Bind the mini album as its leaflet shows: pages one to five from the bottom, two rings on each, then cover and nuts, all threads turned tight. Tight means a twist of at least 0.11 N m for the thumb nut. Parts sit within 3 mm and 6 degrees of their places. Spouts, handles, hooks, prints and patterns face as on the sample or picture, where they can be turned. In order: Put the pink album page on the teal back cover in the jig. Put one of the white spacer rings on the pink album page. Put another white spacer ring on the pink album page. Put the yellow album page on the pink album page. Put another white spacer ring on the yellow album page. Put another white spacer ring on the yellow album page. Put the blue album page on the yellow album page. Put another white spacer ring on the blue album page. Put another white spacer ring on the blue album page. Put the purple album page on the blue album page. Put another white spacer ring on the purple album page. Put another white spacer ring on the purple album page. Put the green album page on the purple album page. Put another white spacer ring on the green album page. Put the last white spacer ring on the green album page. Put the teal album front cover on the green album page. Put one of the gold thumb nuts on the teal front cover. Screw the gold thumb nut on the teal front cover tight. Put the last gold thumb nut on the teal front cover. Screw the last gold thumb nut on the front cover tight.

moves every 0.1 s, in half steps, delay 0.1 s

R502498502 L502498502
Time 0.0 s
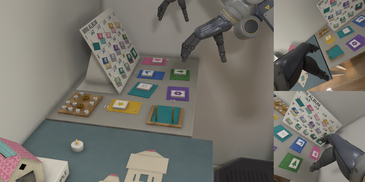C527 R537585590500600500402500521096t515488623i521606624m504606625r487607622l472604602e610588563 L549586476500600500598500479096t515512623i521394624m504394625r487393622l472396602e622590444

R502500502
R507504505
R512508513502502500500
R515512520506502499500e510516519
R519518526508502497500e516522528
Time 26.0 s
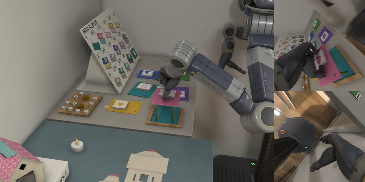C527 R612658588562576482424564509096t515488623i521606624m504606625r487607622l472604602e675616584 L522630494466594507479500402028t516482607i516422607m506455563r490457556l478458550e589623447

L500502502
L502506500
L502510500
L500510502
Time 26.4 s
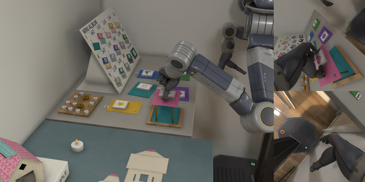C527 R612658588562576482424564508096t515488623i521606624m504606625r487607622l472604602e675616584 L522631494466594507479500402028t516482607i516422607m506455563r490457556l478458550e590624447

L500510502
L502510500
L502506500
hold
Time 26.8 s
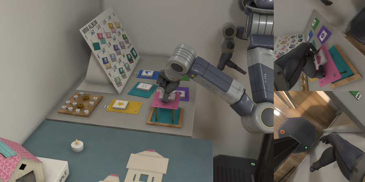C527 R612658588562576482424564509096t515488623i521606624m504606625r487607622l472604602e675616584 L522633494466594507479500402028t515482607i516422607m506455563r490457556l478458550e591625448

L500500502
hold
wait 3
L502500504
hold
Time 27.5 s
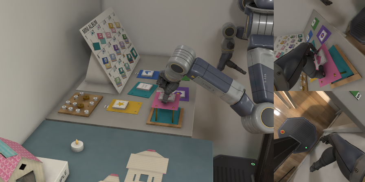C527 R612658588562576482424564509096t515488623i521606624m504606625r487607622l472604602e675616584 L522633495466594507479500402028t515482607i516422607m506455563r490457556l478458550e591625449

hold
hold
L502500500
L502504500
L502514500
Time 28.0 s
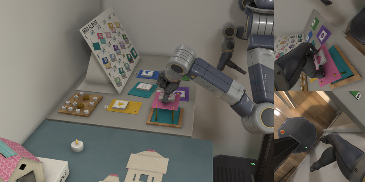C527 R612658588562576482424564509096t515488623i521606624m504606625r487607622l472604602e675616584 L522634495466594507479500402028t515482607i516422607m506455563r490457556l478458550e591625449

L502524500
L502532500
L500538502
L500540502
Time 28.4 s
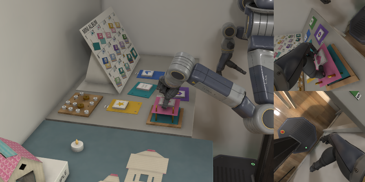C527 R612658588562576482424564509096t515488623i521606624m504606625r487607622l472604602e675616584 L522641495466594507479500402028t515482607i516422607m506455563r490457556l478458550e594628453

L502538500
L502528500
L502516502t499495499i501507499
Lt500498500i501502500
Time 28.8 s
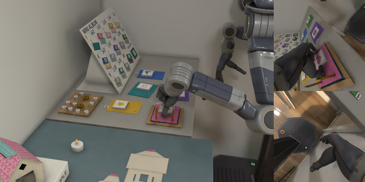C527 R612658588562576482424564509096t515488623i521606624m504606625r487607622l472604602e675616584 L522648495466594507479500402028t515482607i516422607m506455563r490457556l478458550e597631456

L500496500t500501500i500499500
L500494500t500502500i499498502
L502492500t500503502i499497505
L502490500t499504504i500498506
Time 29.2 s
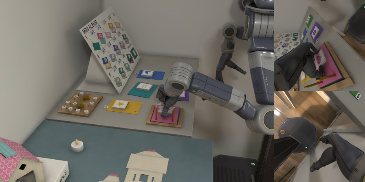C527 R612658588562576482424564509096t515488623i521606624m504606625r487607622l472604602e675616584 L522647495466594507479500402032t515484607i515420610m506455563r490457556l478458550e597631456

L500488502t499504505i499497505m500501505r500502504l500501504
L500482502i500499502m500502507r500501503l500501503e492490485
L502480502t501502502m500502508r500502507l501502506
L502488502t501501501m500500506r500500504l500501502
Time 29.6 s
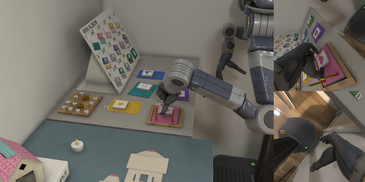C527 R612658588562576482424564508096t515488623i521606624m504606625r487607622l472604602e675616584 L522643495466594507479500402036t515488612i515417614m506457570r490458560l478460554e596629453

Lm500499504r500500504l500500502
L500498500r500500502l500500502
Lr500500502
L502496500m500500501
L502486502500500496500r500500502l501500502
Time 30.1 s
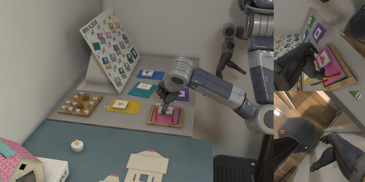C527 R612658588562576482424564509096t515488623i521606624m504606625r487607622l472604602e675616584 L522643495466594507479500402037t515489613i515417614m506456573r490459564l478460557e595629453

L500470502499500492500r500501501
L498446500497500490500r500501501
L496430502497498490500t500497496i500504494l500501501
L481434510499490490500t501488493i501512493
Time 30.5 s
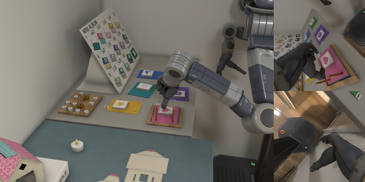C527 R612658588562576482424564509096t515488623i521606624m504606625r487607622l472604602e675616584 L522634495472596505479499402037t515489613i515418614m506456574r490459566l479460559e586623446

L462452517499480490500
L444476523499472490500t501490497i501510498e446470487
L435496526501466492500t502492499i501505500
L433506528501462492500t501495500i500505500
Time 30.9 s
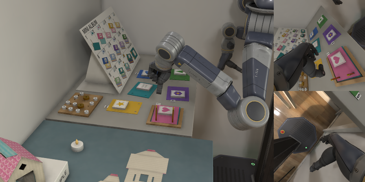C527 R612658588562576482424564509096t515488623i521606624m504606625r487607622l472604602e675616584 L512626498479598501496500400018t516477606i517430608m506456574r490460566l478461560e574616444

L431506529501462492500t500503499i500502499
L431506529501462492500t499502500i500502500
L431506527501462492500t500499500
L433506526503462492500e456482516
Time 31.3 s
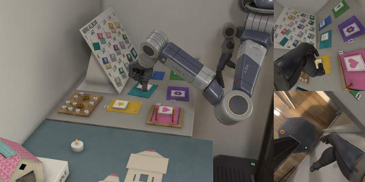C527 R612658588562576482424564509096t515488623i521606624m504606625r487607622l472604602e675616584 L497627504487599497524500403016t517476606i517433607m506456574r490460566l478461560e563613447

L433506526503464494500t501500500i500502500
L433506526503464494500t501498499i501504499m500500499r500500499l501499499
L431506525505462493500t500499500i500500499m500500501r500500501l501500500
L431506525505462493500i500499500m500500501
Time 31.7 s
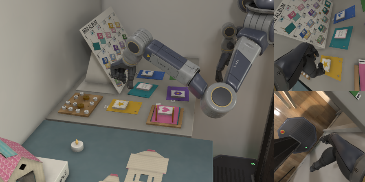C527 R612658588562576482424564509096t515488623i521606624m504606625r487607622l472604602e675616584 L482628510495600497550500413012t518473606i518436607m506456574r490460565l479461559e553609452

L433506525505462493500m500500501r500500501
L433506525505462495500
L433506525505462495500e462478531
L433508525507462495500e462476531
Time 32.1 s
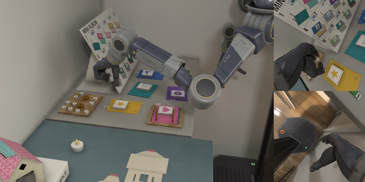C527 R612658588562576482424564509096t515488623i521606624m504606625r487607622l472604602e675615584 L467630516501600501573500431012t517472606i518434608m506457575r490460566l479461560e544605460

L433508525508464497500
L432506523508464497500
L434506522506462497500
L438512522504464500500
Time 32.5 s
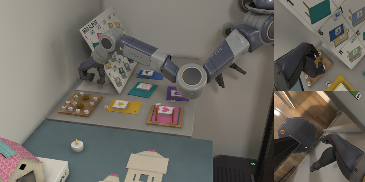C527 R612658588562576482424564509096t515488623i521606624m504606625r487607622l472604602e675616584 L451631522504600508589500454012t517472606i518434608m506457575r490460566l479461560e536600469

L446522521502470500500
L463534513500478502500
L480542504498486502500
L492542501
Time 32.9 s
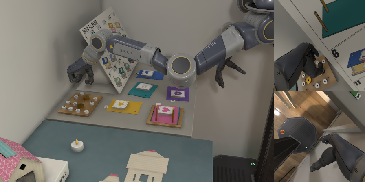C527 R612658588562576482424564508096t515488623i521606624m504606625r487607622l472604602e675616584 L441637526503599510596500473012t517472606i518434608m506457575r490460566l479461560e533599477

L498534500
L502518498
hold
hold
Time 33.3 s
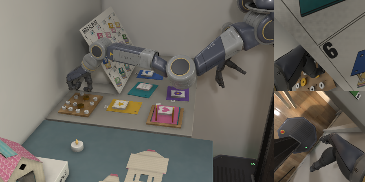C527 R612658588562576482424564508096t515488623i521606624m504606625r487607622l472604602e675616584 L440643526503600510597500474012t517472606i518434608m506457575r490460566l479461560e533600478

L502500500
L502500500502500500500
L502500500510500497500
L502502498518500496500
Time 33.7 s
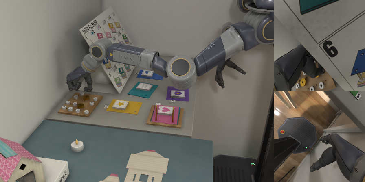C527 R612658588562576482424564508096t515488623i521606624m504606625r487607622l472604602e675616584 L440643526504599513596500474012t517472606i518434608m506457575r490460566l479461560e533600478

L502502498514500496500
hold
hold
hold
L502504502
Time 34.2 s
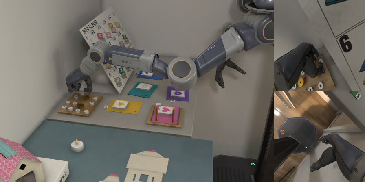C527 R612658588562576482424564508096t515488623i521606624m504606625r487607622l472604602e675616584 L440643526505598519596500474012t517472606i518434608m506457575r490460566l479461560e534601478

L502512502
L502516502
L502512500
L502510500
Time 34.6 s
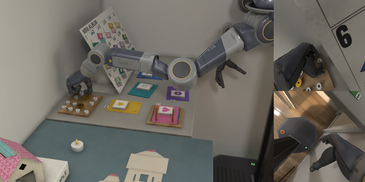C527 R612658588562576482424564508096t515488623i521606624m504606625r487607622l472604602e675616584 L440646526505598519596500474012t517472606i518434608m506457575r490460566l479461560e534602478

L502510500e500498498
hold
hold
L502500500
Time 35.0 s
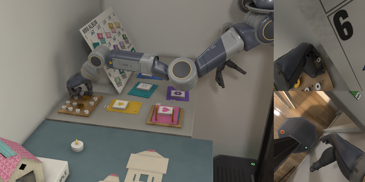C527 R612658588562576482424564508096t515488623i521606624m504606625r487607622l472604602e675616584 L440648526505598519596500474012t517472606i518434608m506457575r490460566l479461560e534602478

Lt500495500i500505500
hold
hold
Li501505500
hold
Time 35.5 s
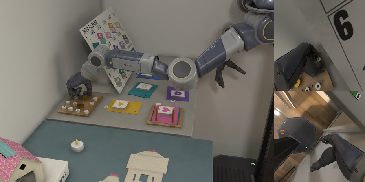C527 R612658588562576482424564508096t515488623i521606624m504606625r487607622l472604602e675616584 L440648526505598519596500474006t517468606i518438608m506457575r490460566l479461560e534602478

Li500501500
Lt500500499i500501499m500500499r500500499
Lt500498498i500503498m500500497r500500497l500500498
Lt501496497i501505497l500500497
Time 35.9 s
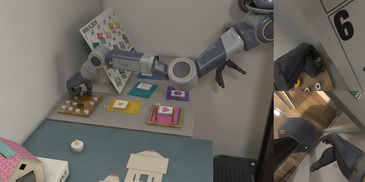C527 R612658588562576482424564508096t515488623i521606624m504606625r487607622l472604602e675616584 L440648526505598519596500474005t517468606i518440608m506457574r490460566l479461560e534602478

Lt501496498m500500497r500500497l501500497
Lt501495499i501506498m500500497r500500497l501500497
Lm500500497r500500497
Lm500500497r500500497l500500497
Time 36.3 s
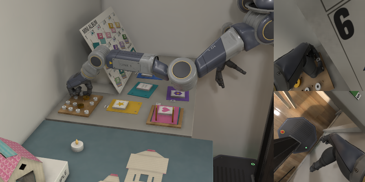C527 R612658588562576482424564508096t515488623i521606624m504606625r487607622l472604602e675616584 L440648526505598519596500474003t518467606i518441607m506456570r490460562l480461556e534602478

Lt500495498i501507498m500500497r500500497
hold
L502492500t500494497i501507497m500500497r500499497l500499498
L502478500
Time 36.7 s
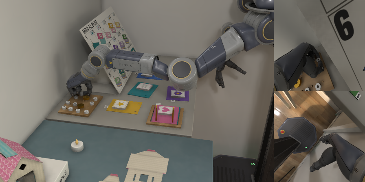C527 R612658588562576482424564508096t515488623i521606624m504606625r487607622l472604602e675616584 L440647526505598519596500474003t518467606i518441608m506456567r491460559l479461554e534602478

L508456497m500500497
L517434492502502502500
L538434479502506500500m500499498r499499499l500499499
L566452460500510500500
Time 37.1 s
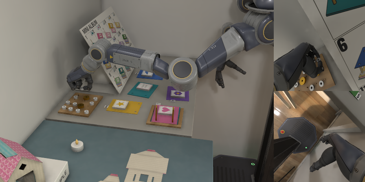C527 R612658588562576482424564508096t515488623i521606624m504606625r487607622l472604602e675616584 L443637525505598519596501473003t518467606i518441608m506456564r491459557l479460552e535601472

L586474447500514500500e550532431
L594486444500516498500e560534434
L596490444500516498500r500498499l500499500e564536444
L596492444500516498500e567536451
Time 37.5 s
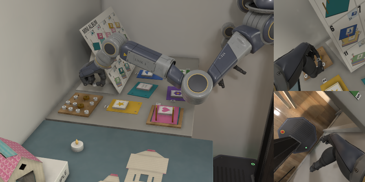C527 R612658588562576482424564508096t515488623i521606624m504606625r487607622l472604602e675615584 L461632513507598518593501463004t518467606i518441608m506455563r490458557l478459551e548609458

L596492444500518498500
L596492444500518498500
L596492442500516498500
L596492442502516498500e571524473
